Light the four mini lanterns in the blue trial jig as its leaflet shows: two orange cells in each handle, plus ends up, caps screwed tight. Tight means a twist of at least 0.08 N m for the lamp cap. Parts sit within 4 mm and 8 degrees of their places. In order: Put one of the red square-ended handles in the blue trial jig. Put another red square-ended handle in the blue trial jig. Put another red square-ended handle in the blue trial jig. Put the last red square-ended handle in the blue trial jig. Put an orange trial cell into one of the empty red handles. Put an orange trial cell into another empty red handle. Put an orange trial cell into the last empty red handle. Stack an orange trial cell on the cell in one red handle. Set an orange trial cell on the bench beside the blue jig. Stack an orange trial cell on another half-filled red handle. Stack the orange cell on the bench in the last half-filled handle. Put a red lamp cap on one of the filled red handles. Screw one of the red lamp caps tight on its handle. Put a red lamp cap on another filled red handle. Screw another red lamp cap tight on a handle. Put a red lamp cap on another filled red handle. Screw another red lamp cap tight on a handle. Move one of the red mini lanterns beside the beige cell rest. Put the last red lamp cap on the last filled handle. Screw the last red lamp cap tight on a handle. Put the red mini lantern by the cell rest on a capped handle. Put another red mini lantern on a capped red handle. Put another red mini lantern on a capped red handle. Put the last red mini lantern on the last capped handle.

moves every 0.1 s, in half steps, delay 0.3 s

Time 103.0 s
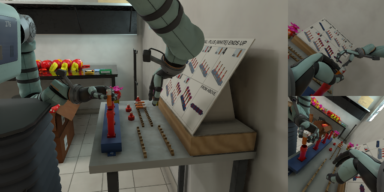C516 R507546391476597497489500599030t513518605i518560605m504561605e476468326 L473544394560501420420498440011t513474605i518451605m503450605e377568461

L498502502
L500508504500500502500
L500510504
L500508502
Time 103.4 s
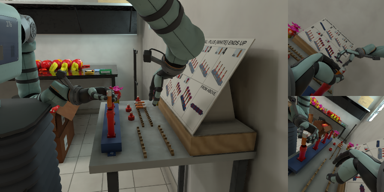C516 R507546391476597497489500599030t513518605i518560605m504561605e476468326 L474545394561500421421498439011t513474605i518451605m503450605e376568460

L498508500
L498508500
L498506500
L498504500
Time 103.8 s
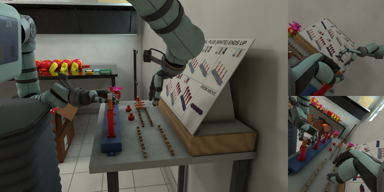C516 R507546391476597497489500599030t513518605i518560605m504561605e476468326 L474547395561501421421497439011t513474605i518451605m503450605e375568460

L498502500
hold
hold
L498500500502500502500
